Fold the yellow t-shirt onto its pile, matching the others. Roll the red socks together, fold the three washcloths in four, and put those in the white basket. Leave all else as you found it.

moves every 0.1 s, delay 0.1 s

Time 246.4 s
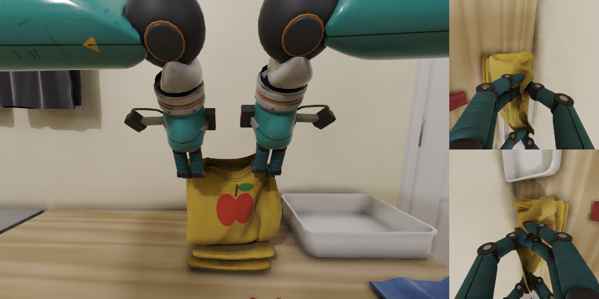C508 R518520336500573568501568427000t500496643i512509646m488499642e591476280 L487520336499573568500432573000t500507643i512493645m488494644e415480280 E500509

hold
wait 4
R500499500 L500498500
R500498500 L500497500
Re502502505 Le500500506
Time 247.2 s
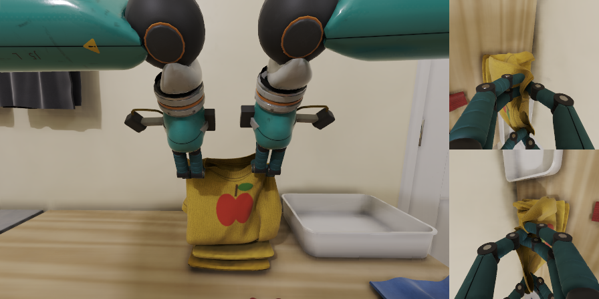C508 R518520337500573568501568427000t500496643i512509646m488499642e591476280 L487520336499573568500432573000t500507643i512493645m488494644e415480280 E500509

R500499499e503507509 L500499500e499504510
R501500499e503511511 Le499510512
Re502509511 L501494501e500509512
Re501512512 Le500512512
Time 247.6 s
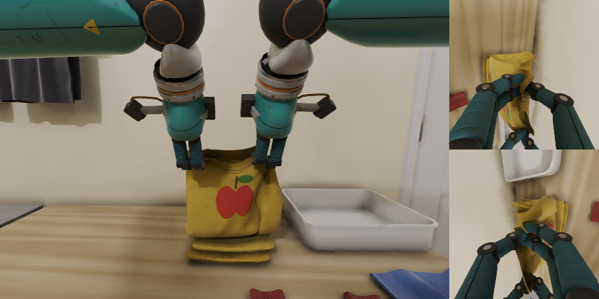C509 R517518341500573568501568427000t500496643i512509646m488499642e591476288 L487518341500573568500432573000t500507643i512493645m488494644e413480288 E500509

Re500514512 Le501515513
Re500514512 Le501515512
R500498500e499515511 L500498500e502515512
Re498515510 Le503515511
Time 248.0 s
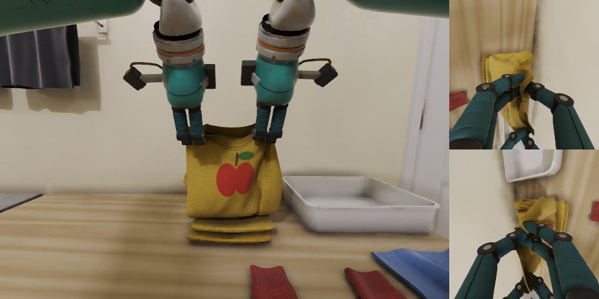C509 R518505338501573568500568427000t500496643i512509646m488499642e591470289 L487505338500573568500432573000t500507643i512493645m488494644e413474291 E500509

R500499500e498514509 L501499500e503514510
R500500500e498514508 L500499500e503513508
Re498514506 L500500500e503513507
Re498511505 L500500500e503511506
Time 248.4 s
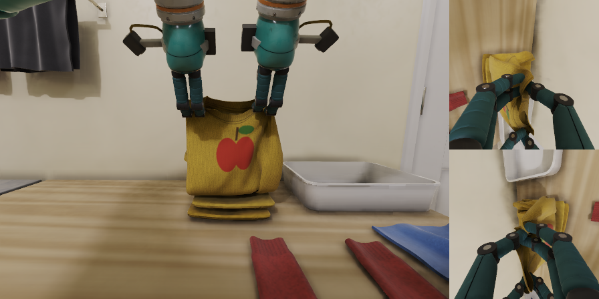C508 R519493343501573568500568427000t500496643i512509646m488499642e592464299 L488493344500573568501432573000t500507643i512493645m488494644e416468302 E500509

R500501500e498510504 Le503510505
Re498509503 L500501500e503509504
R500500500e499506502 Le502506503
R500502500e499505502 L500502500e501505502
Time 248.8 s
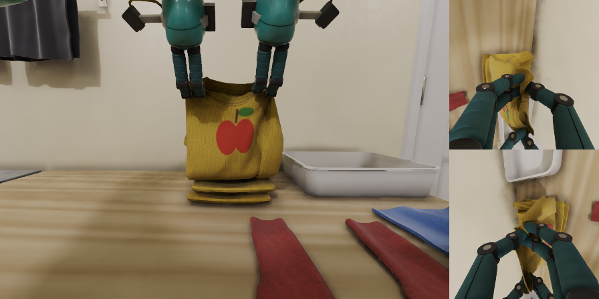C510 R518489343502573568499568427000t500496643i512509646m488499642e589465299 L488489344501573568502432573000t500507643i512493645m488494644e416469305 E500509

Re500503501
hold
hold
hold
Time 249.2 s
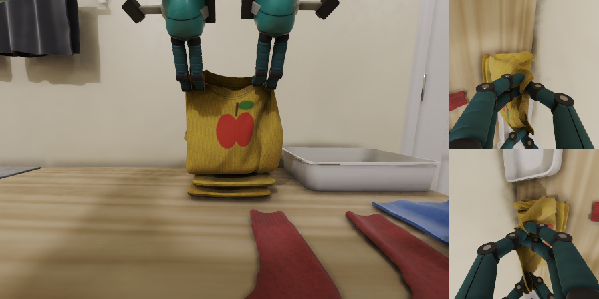C508 R517482345501573568500568427000t500496643i512509646m488499642e589459303 L486482345500573568500432573000t500507643i512493645m488494644e415463306 E500509

hold
hold
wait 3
R500501501 L500500501
R500501502e502495499 L500501502e499495499
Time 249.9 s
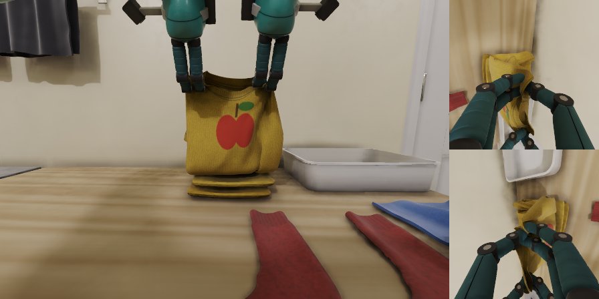C508 R517482345501573568500568427000t500496643i512509646m488499642e589459303 L486482345500573568500432573000t500507643i512493645m488494644e415463306 E500509

R500501504e502492498 L500501504e497490498
R500501505e502493498 L499501505499500500500e497491498
R499502507499500500500e500498500 L499502506
R499503508e499502501 L499504508
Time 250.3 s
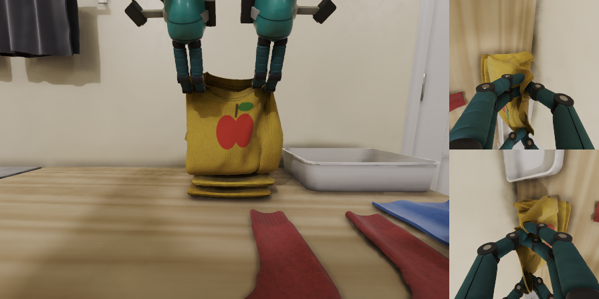C508 R517482347501573568500568427000t500496643i512509646m488499642e589457302 L486482347500574568500432574000t500507643i512493645m488494644e414460305 E500509

R499503510e498502501 L499503510
R499503511499500501500e500500500 L499503511499500500500
R499506512e498503501 L500505513
R499506514499500500500 L500506514499500500500
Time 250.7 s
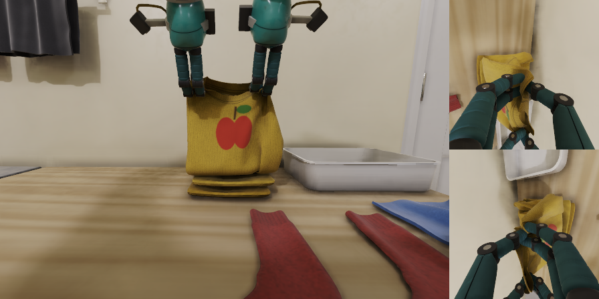C508 R517484352501574567499567426000t500496643i512509646m488499642e589457303 L486484352500574567500433574000t500507643i512493645m488494644e414460305 E500509

R499506515 L499506514499500500500
R499506514499499500500 L499506513
R499506513 L499506513499500499500
R499506513499500500500 L500506514
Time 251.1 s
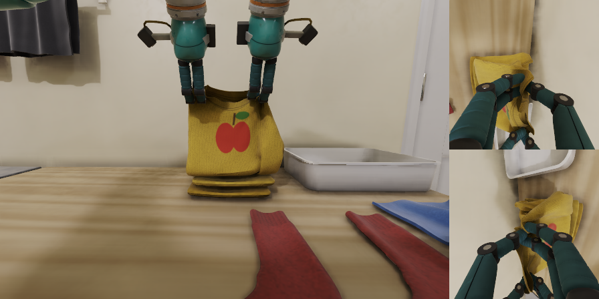C508 R516487358500575566500566425000t500496643i512509646m488499642e587459303 L486487358500575566500434575000t500507643i512493645m488494644e415462305 E500509

R500507513 L500507513499500500500
R500506513499500500500 L499507512
R500507512 L500507512499500500500
R500507512499500500500 L500507512498500500500
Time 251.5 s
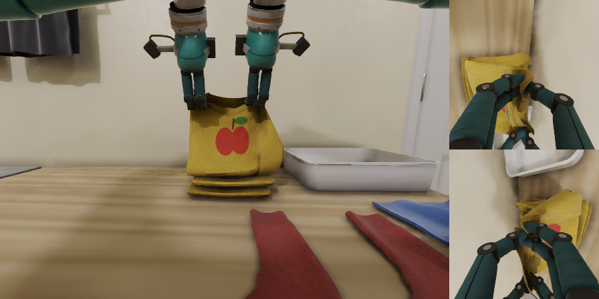C508 R516489364501577564500564423000t500496643i512509646m488499642e586460304 L486489364500576565500435576000t500507643i512493645m488494644e416464306 E500509

R500508512498500500500 L500507512
R499508512 L499508512499500500500
R500508512499500500500e496508502 L500508512499500500500
R500508511499500501500e496509502 L500508511499500500500
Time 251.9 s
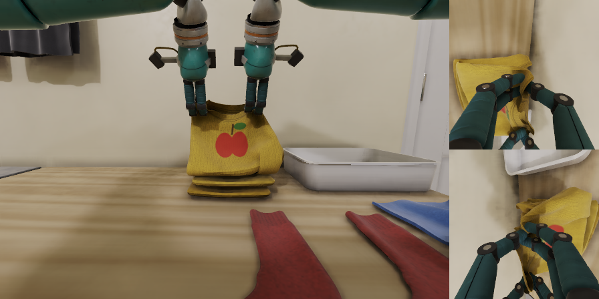C508 R516493369501578563500563422000t500496643i512509646m488499642e584462305 L486493369500578563500437578000t500507643i512493645m488494644e417465307 E500509

R500509511498500501500 L500509511498500500500
R500509511 L500509511
R500509511499500500500 L500510511499500500500
R500509511499500500500 L500510511499500500500
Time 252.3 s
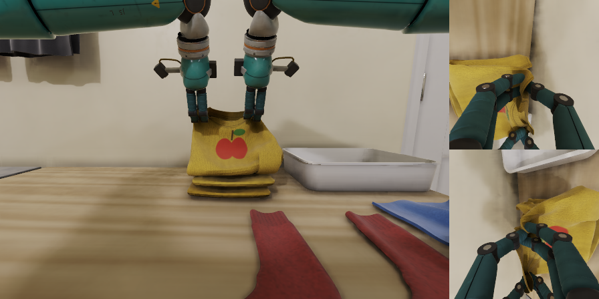C508 R516497374500579561499561421000t500496643i512509646m488499642e582465306 L486497374500579561500439579000t500507643i512493645m488494644e420467307 E500509

R500509510498500500500 L500509510498500499500
R500509510 L499509510
R500510510499500500500 L500509510499500500500
R500510510499500500500 L500510510
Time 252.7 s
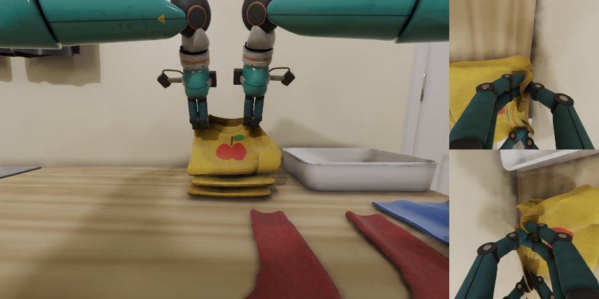C508 R516501378500581559499559419000t500496643i512509646m488499642e580467307 L486501378500581559500441581000t500507643i512493645m488494644e421469308 E500509

R500510510498500500500 L500510509499500500500
R500510509 L500510509498500500500
R500510509499500500500 L500510509
R500511509499499500500 L500510509499500500500
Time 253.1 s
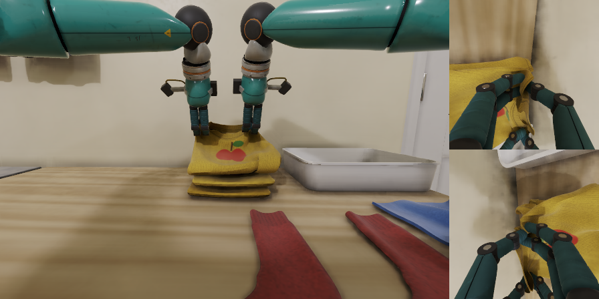C508 R516506382500582557499557418000t500496643i512509646m488499642e577469307 L486506383500582557500443582000t500507643i512493645m488494644e424470308 E500509

R500511509498500500500 L500511509498500500500
R500510509 L500511508
R500509508499500500500 L500510507499500500500
R500509506499500500500 L500509507499500500500
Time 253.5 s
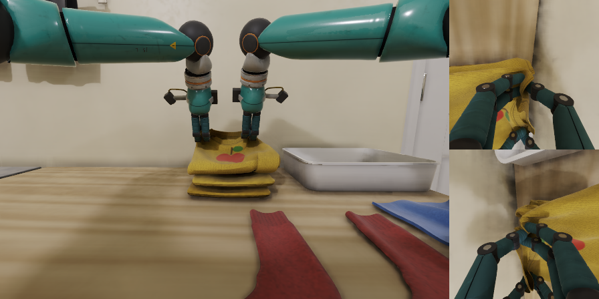C508 R516511387500584555499555416000t500496643i512509646m488499642e574471308 L486511387500584555500445584000t500507643i512493645m488494644e428472309 E500509

R500508505499500500500 L500508506499500500500
R500507505499500500500 L500507505499500500500
R500506504 L500505504
R500505503 L500504503
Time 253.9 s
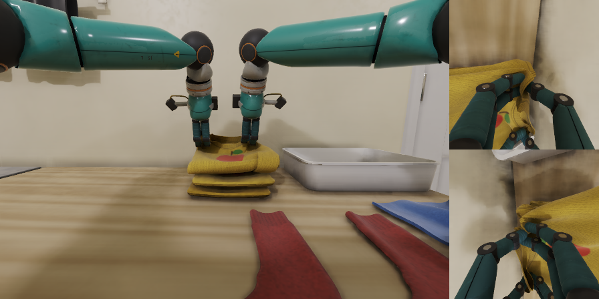C508 R516514389500584553499553416000t500496643i512509646m488499642e572472308 L486514389500584553500447584000t500507643i512493645m488494644e429473309 E500509

R500503502499500500500 L500503502499500500500
R500502501 L500502501
hold
L500500500
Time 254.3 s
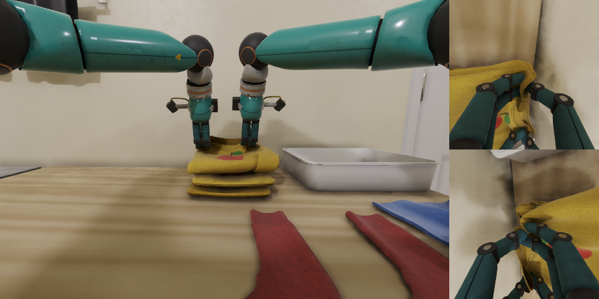C508 R516515389500585553499553415000t500496643i512509646m488499642e571473308 L486515389500585553500447585000t500507643i512493645m488494644e430474309 E500509

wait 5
R500502502 L500503501
R500505503499500500500 L500505502499500500500
R500507503498500500500 L500507503498501500500
R500507503 L500506504
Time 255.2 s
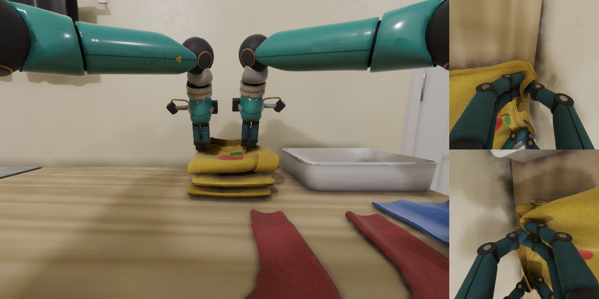C508 R516516390500586552499552414000t500496643i512509646m488499642e570473309 L486516390500586552500448586000t500507643i512493645m488494644e431475309 E500509

R500506503499500500500 L500506503499500499500
R500505503 L500505503498500500500
R500503502499500500500 L500503502499500500500
hold
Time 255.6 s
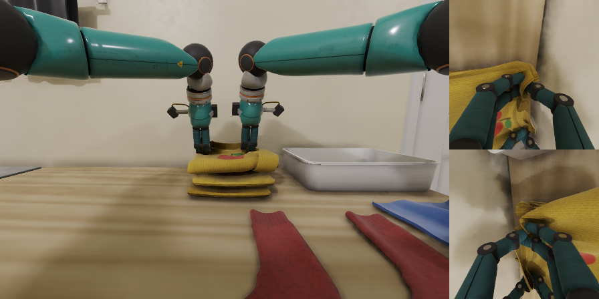C508 R516518391500586551499551414000t500496643i512509646m488499642e569474309 L486519391501587550501450587000t500507643i512493645m488494644e433475309 E500509

hold
hold
Rt500512493i500485494m500496498 Lt500488493i500510495m500508497
Rt500501498i500496497m500506501 Lt500498498i500501499m500499500
Rt500488502i500507500m500517504 Lt500510501i500491501m500490502
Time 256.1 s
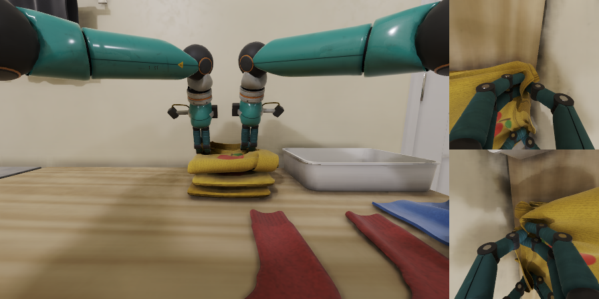C508 R516519391500587550499550413000t500496643i512509646m488499642e568474309 L486519391501587550500450587000t500507643i512493645m488494644e433475309 E500509

Rt500483502i500511500m500520504 Lt500514503i500487502m500486503
Rt500482503i500513501 Lt500515503i500486502m500486503
Rt500490502i500508501 Lt500508502i500492501m500492501
Rt500497500 Li500497500m500497500
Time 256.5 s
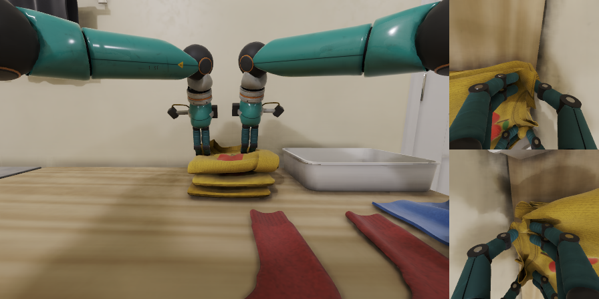C508 R516519391500587550499550413021t500480645i512518646m488518646e568474309 L486519391501587550500450587022t500520645i512481646m488481647e433475309 E500509

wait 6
Rm500501500
hold
Rm500502500
hold
R500500501 L500500501
R500499502m500501501 L500499502499500500500
R500498503499499500500 L500498503
